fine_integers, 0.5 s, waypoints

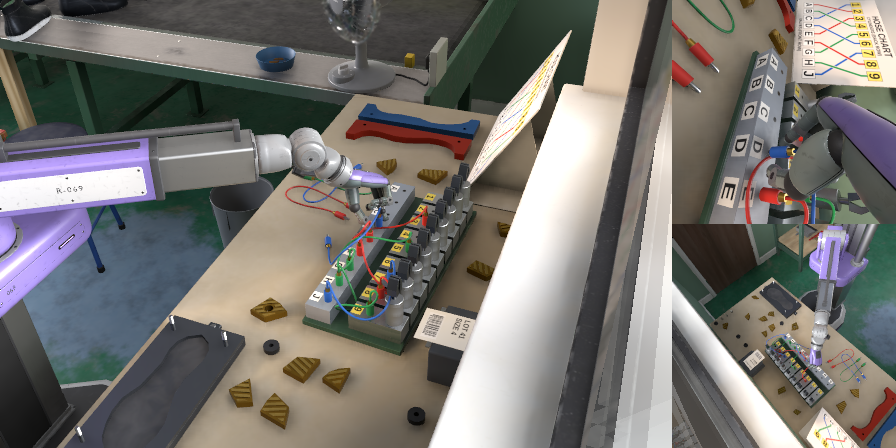R 673 444 70, 38 -19 -91, 44 90 0, 9, tips 15 29 122, 15 70 123, 7 35 81, -9 30 77, -18 31 69. Base. Camera 1101 -645 962, -34 71 -61, 92 40 -4
67349,44364,6957,6061,26418,-1350,869,1500,2854,12161,1493,6957,12303,662,3489,8100,-873,3047,7685,-1848,3148,6873,0,0,0

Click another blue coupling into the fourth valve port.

67390,44460,7392,6072,26412,-1371,914,1493,2879,12165,1479,6785,12299,565,3753,8965,-859,3180,7971,-1748,3248,7074,-13,4,1
